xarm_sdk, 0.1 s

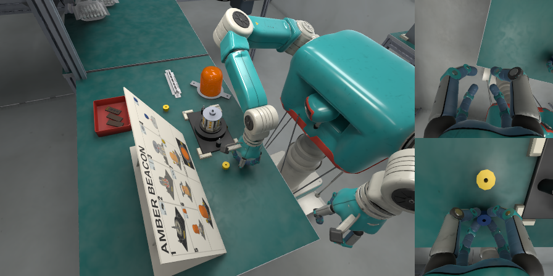R 423 9 771, 0 -1 -100, -77 -64 0, 21, tips 0 -17 123, 17 0 123, 0 18 123, -17 0 123. L 400 289 931, -1 1 -100, 81 -58 -1, 36, tips 0 25 123, 25 0 123, 0 -25 123, -25 0 123. Camera 733 271 1398, -30 -51 -81, -90 42 7
right.set_servo_cartesian([423.1, 9.1, 770.7, 179.8, -0.3, -50.0])
right.set_gripper_position(142)
right.move_thumb(0.0, -16.9, 122.7)
right.move_index(17.1, 0.0, 123.0)
right.move_middle(0.0, 17.7, 123.0)
right.move_ring(-17.1, 0.0, 122.8)
left.set_servo_cartesian([400.3, 288.7, 931.2, -179.5, -0.1, 54.5])
left.set_gripper_position(244)
left.move_thumb(0.0, 24.8, 123.2)
left.move_index(24.7, 0.0, 122.9)
left.move_middle(0.0, -24.8, 123.4)
left.move_ring(-24.6, 0.0, 123.2)

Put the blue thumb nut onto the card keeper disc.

right.set_gripper_position(26)
right.move_thumb(0.0, -8.0, 118.2)
right.move_index(3.6, 0.0, 116.6)
right.move_middle(0.0, 4.7, 116.5)
right.move_ring(-3.7, 0.0, 116.3)
left.set_gripper_position(242)
left.move_index(24.9, 0.0, 122.9)
left.move_middle(0.0, -24.7, 123.5)
left.move_ring(-24.8, 0.0, 123.3)
